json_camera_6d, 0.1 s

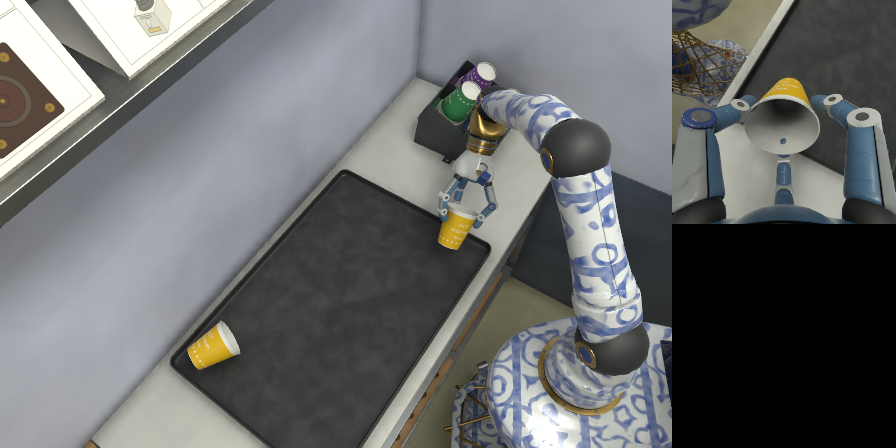R 275 -19 1189, -21 91 36, -83 -36 43, 66, tips 0 -42 147, 36 20 146, -35 20 146. Base. Camera 1111, -7 -56 -83
{"arm": {"position": [0.275, -0.019, 1.189], "rotation": [-0.518, 0.213, -0.828, -0.830, -0.358, 0.427], "gripper": 0.066, "thumb": [0.000, -0.042, 0.147], "index": [0.036, 0.020, 0.146], "middle": [-0.035, 0.020, 0.146]}, "base": [0.000, 0.000, 0.000]}

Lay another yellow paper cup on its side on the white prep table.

{"arm": {"position": [0.307, -0.055, 1.224], "rotation": [-0.471, 0.063, -0.880, -0.739, -0.573, 0.354], "gripper": 0.052, "thumb": [0.000, -0.040, 0.147], "index": [0.034, 0.019, 0.146], "middle": [-0.034, 0.018, 0.146]}, "base": [0.000, 0.000, 0.000]}
